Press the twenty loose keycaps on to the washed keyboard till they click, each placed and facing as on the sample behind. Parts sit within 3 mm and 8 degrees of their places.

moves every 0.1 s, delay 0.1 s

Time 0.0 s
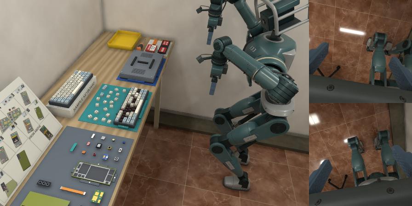C539 R581652575499600500526501596110e620610638 L576676496500600499527501596110e622636438

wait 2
B501502500
B503505500
B505508500
B507511501
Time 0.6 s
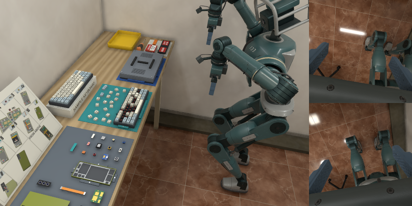C539 R580652573499600499526501596110e618610637 L575676494500600499527501596110e621636437

B508513501
B509515501
B510518501
B512520501
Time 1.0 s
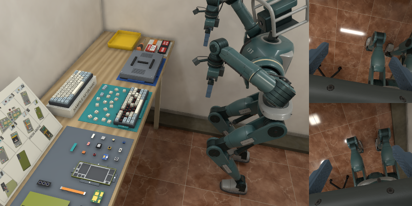C539 R574652568499600499526501597110e613610631 L570676489500600499526501596110e616636432

B514522501
B515524501
B516527501
B517529501
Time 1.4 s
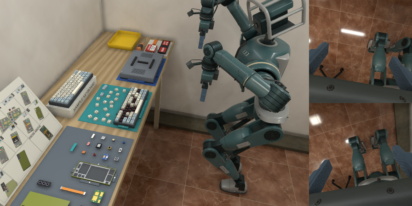C539 R566652560499600499526501597110e604610623 L561676481500600499526501597110e608636423

B518531501
B519532501
B520534502
B521535502
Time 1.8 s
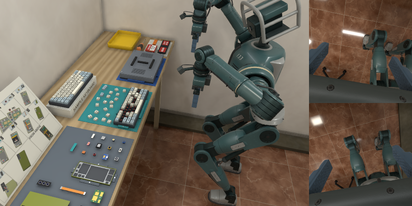C539 R555652548499600499526501597110e593610612 L551676469500600499526501597110e597636412

B522536502
B523537502
B524539502
B524540502
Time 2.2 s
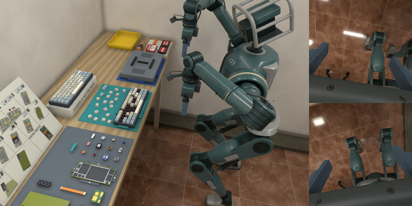C539 R541652535499600499525501597110e579610599 L538676456500600499525501597110e584636399

B524541502
B525541502
B525541501
B525542501
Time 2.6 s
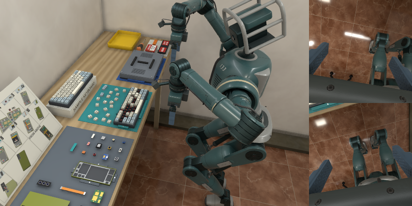C539 R527652521499600499524501597110e564610585 L524676441500600499525501597110e571636385

B525542502
B525542502
B525541502
B525541502
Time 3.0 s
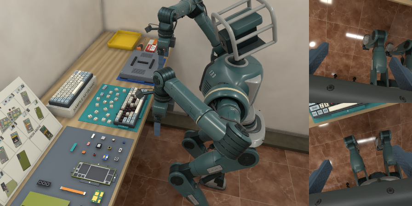C539 R512652506499600499524501597110e550610570 L510676426500600499524501597110e557636370

B525541502
B524540502
B523539502
B523538502
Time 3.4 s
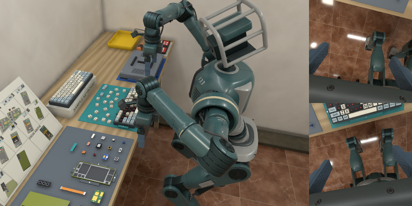C539 R498652491499600499523501597110e535610556 L496676412500600499523501597110e544636356

B522537502
B522536502
B521534501
B520533501
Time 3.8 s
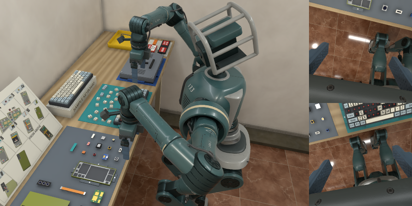C539 R486652478499600500523501597110e522610543 L484676399500600499523501597110e532636343

B518531501
B517529502
B516527501
B515525501
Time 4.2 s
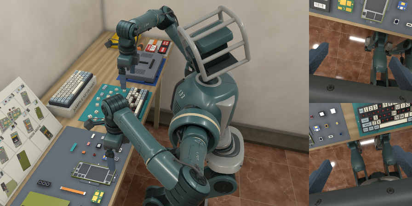C539 R476652467499600499522501597110e512610532 L474676388500600499523501597110e522636333

B514523501
B513521501
B511518501
B509516501
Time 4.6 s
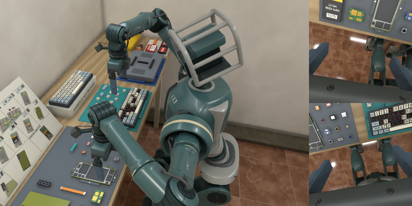C539 R468652460499600500522501597110e505610525 L467676380500600499522501597110e515636325

B508513501
B507511500
B505508500
B503506500
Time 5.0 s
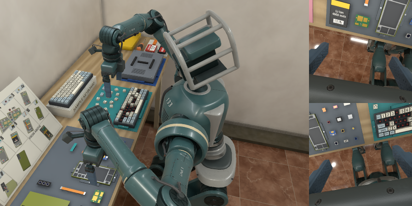C539 R465652456499600500522501598110e501610521 L463676376500600499522501597110e512636321

B502503501
hold
hold
hold
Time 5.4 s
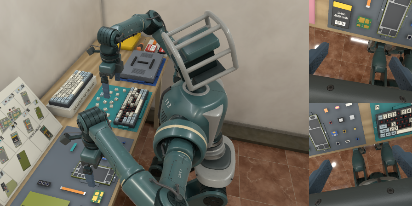C539 R464652455499600499522501598110e500610520 L463676376500600499522501598110e511636320

hold
hold
R496503503500495500500
R490507507500489500500
R480515515500478500500
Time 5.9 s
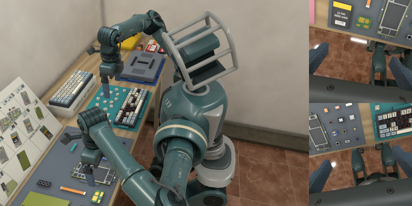C539 R463653456499600500517501598110e499612521 L463676375500600499522501598110e511636320

R474520520500470500500
R477518517500474500500
R485511510500483500500
R494504504500492500500
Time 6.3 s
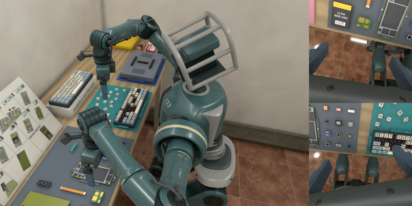C539 R454660463500600499483501598110e493620525 L463676376500600499522501598110e511636320

hold
R500500501500500501500
hold
hold
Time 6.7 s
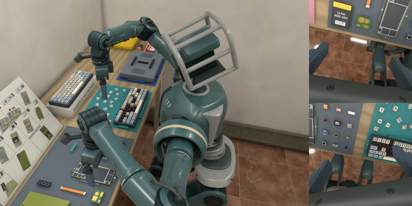C539 R453661464499600499478500598110e493620526 L463676376500600499522501598110e511636320

R499505501500502500460e501498500
R496512503500504500460
R490524508500511500460
R485535513500517499460
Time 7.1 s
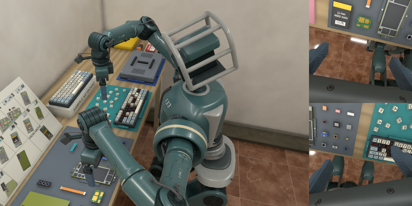C539 R452664465499600499482500598096e493621527 L463676375500600499522501598110e511636320

R481541517500522499460
R479542518500524500460
R479542519500524501460e495513508
R479542519500524500460
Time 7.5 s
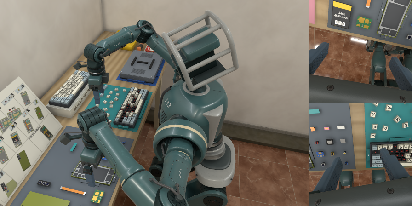C539 R444681472500600499514501599060e490628531 L463676376500600499522501598110e511636320

R479541519500525500500
R478541519500525500500
R478542519500524501500
R479542519500524500500
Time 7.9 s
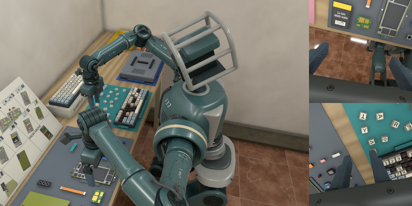C539 R435698480500600500548500588025e487635534 L463676376500600499522501598110e511636320

R481541518500523500500e493516499
R483538515500520500500e493516498
R488528510500513501500
R493518506500507501500
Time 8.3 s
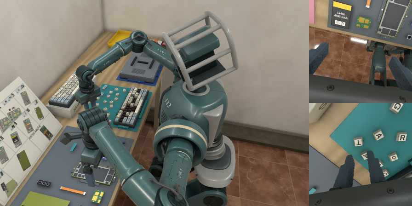C539 R428715487500600499573500569025e484643533 L463676375500600499522501598110e511635320

hold
R500502500500501500500
R500500500
R500500500
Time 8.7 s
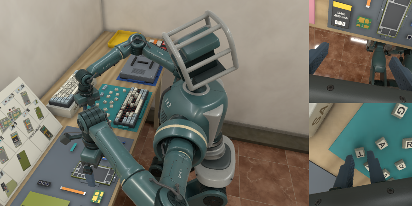C539 R427718488499600499575501566025e484644533 L463676376500600499522501598110e511636320

R500501500
R499508500
R499514500501500500500
R499514500
R500508500
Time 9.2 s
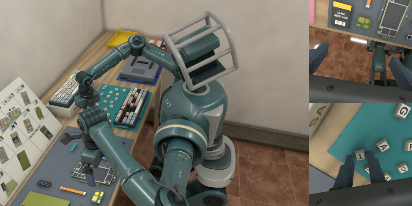C539 R426722488499600500575500566025e483646533 L463676376500600499522501598110e511636320

R500504500
R500502500500500500491
hold
hold
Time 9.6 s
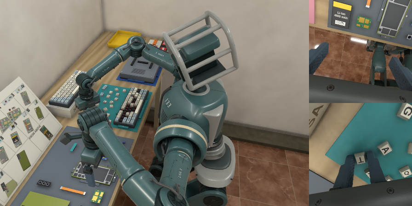C539 R426723488499600500575501566020e483646533 L463676375500600499522501598110e511636320

hold
R501500501
R501493501500502500496
R503485501500505500500
R510478503500515500500
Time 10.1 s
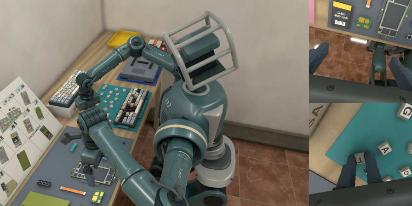C539 R427721489499600500577501564018e484645533 L463676376500600499522501598110e511636320

R518478506500527500500
R524482510500539500500e517476515
R530489511500547499500e519475515
R532495512500551499500e519477515
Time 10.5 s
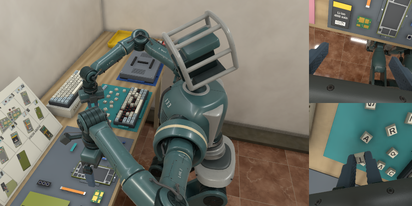C539 R435713491499600500597501526018e490635539 L463676376500600499522501598110e511636321

R532498512500552500500e520479515
R533500512500553500500e520483515
R533500511500553500500e519491518
R532500511500552500500e518497521
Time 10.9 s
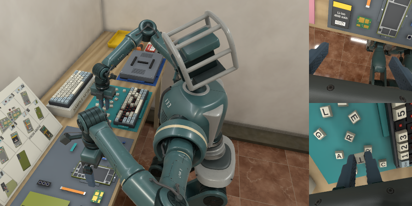C539 R449713495499600500588501453018e499628546 L463676376500600499522501598110e511636320

R532500512500552500500e519498521
R532500512500552499500e519502522
R532500512500552499500e519507524
R530500511500549500500e519507522
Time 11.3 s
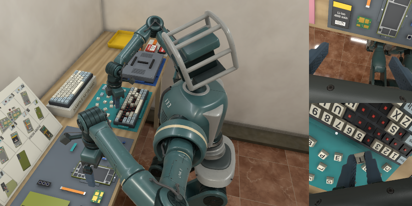C539 R462713500499600500533500406018e507629555 L463676375500600499522501598110e511636320

R527501509500543500500e517501515
R519503506501530499500e511501509
R510504504501517499500e504504506
R503503502500507500500
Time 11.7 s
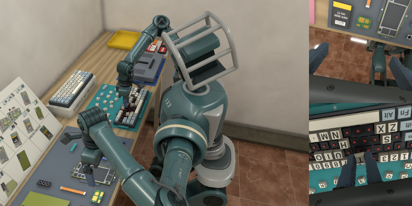C539 R472714503499600500481500402018e512631560 L463676376500600499522501598110e511636320

hold
hold
hold
R500504499
R499507499
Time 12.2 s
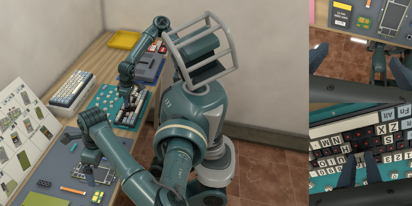C539 R472714503499600500477500403018e512631560 L463676376500600499522501598110e511636320

R499506500
R499502500500500500510
R500500500500500500505
hold
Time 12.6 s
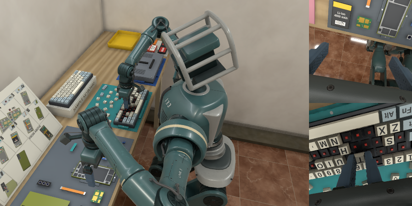C539 R472716503499600500477500403024e512632560 L463676376500600499522501598110e511636320

hold
hold
R500497500
R501494500500500500477
R501494500
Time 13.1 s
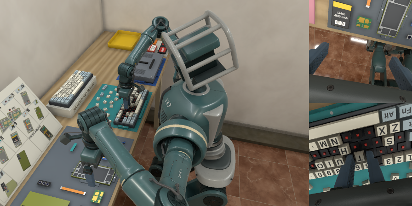C539 R472715503499600500477500403018e512631560 L463676376500600499522501598110e511636320

hold
hold
R499501500
R500505500
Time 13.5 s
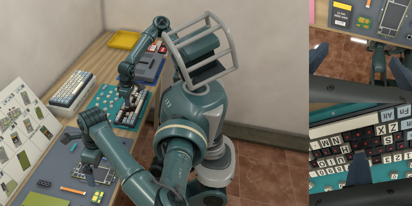C539 R472714503499600500477500403000e512631560 L463676376500600499522501598110e511636320

R500508500
R500510500
R500512500e496510502
R500513500
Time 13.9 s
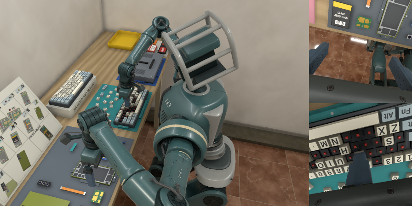C539 R472716503499600500478500403000e512632560 L463676375500600499522501598110e511636320

hold
hold
R500503501
R500496501499500499524
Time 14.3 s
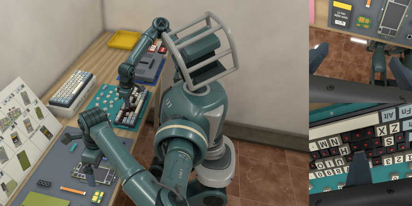C539 R472716503499600500478500403000e512633561 L463676375500600499522501598110e511636320

R498492504
R495491509
R488495522
R480498535
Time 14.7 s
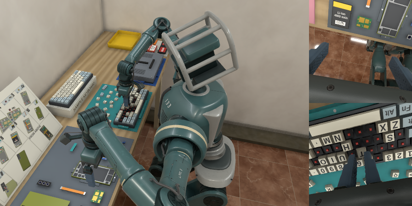C539 R471713506500600499478499403024e515634563 L463676375500600499522501598110e511636321

R475499544e513517516
R473501548e512518515
R474506547e508517511
R477511541
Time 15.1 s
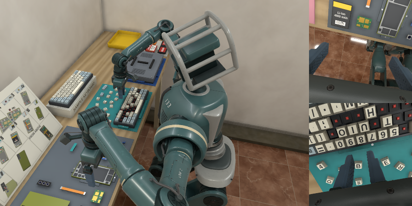C539 R461713525500600499477499403024e520641569 L463676376500600499522501598110e511636320

R484512528
R491511516
R497507506
hold
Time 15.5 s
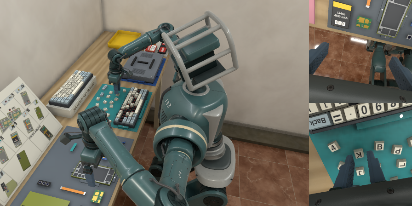C539 R456718535500600499478499403024e520644570 L463676376500600499522501598110e511636321

hold
hold
R500508500e498506501
R500515500e498513503
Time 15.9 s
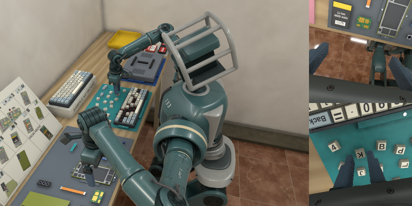C539 R456719535500600500478500403024e520645570 L463676375500600499522501598110e511636321

R500515500e497513502
R500509500
hold
hold
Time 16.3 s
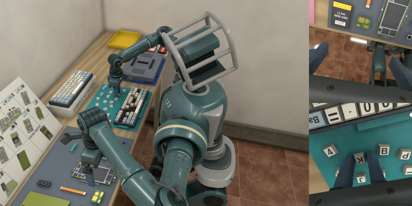C539 R456723535500600500478500403024e519648571 L463676376500600499522501598110e511636320

R500501500500500500491
hold
hold
hold
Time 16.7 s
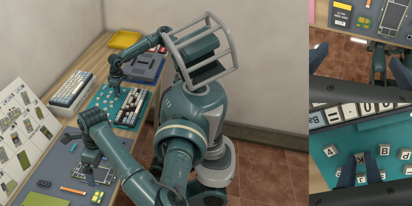C539 R456723535499600500478500403018e519648571 L463676376500600499522501598110e511636320

R501500500
R502493499500500500496
R504485498
R513479491
R524478483
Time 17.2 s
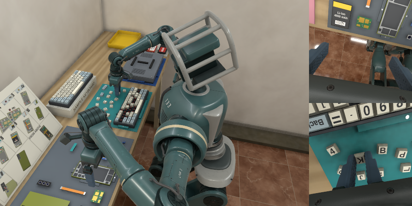C539 R458718534499600500477500403018e521647571 L463676376500600499522501598110e511636320

R534482476
R540489472e514493504
R540495472
R537500475
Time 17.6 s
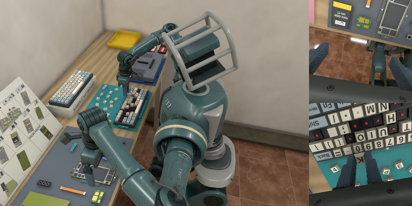C539 R473713522499600500478500403018e527644573 L463676375500600499522501598110e511635320

R525503483
R514504490
R505503496
hold
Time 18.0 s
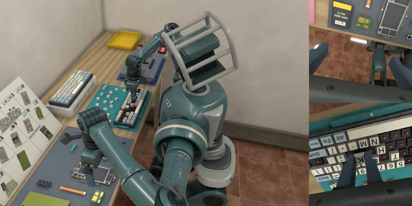C539 R481714517499600500478500403018e528644573 L463676376500600499522501598110e511636320

hold
hold
R500504500
R500507500
R500506500
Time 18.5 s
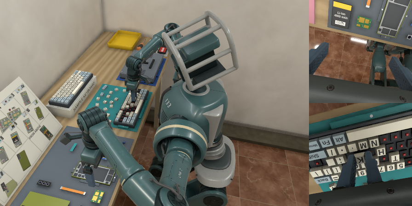C539 R480716517499600500477499403018e528645573 L463676376500600499522501598110e511636320

R500502500500500500510
R500500500500500500505
hold
hold
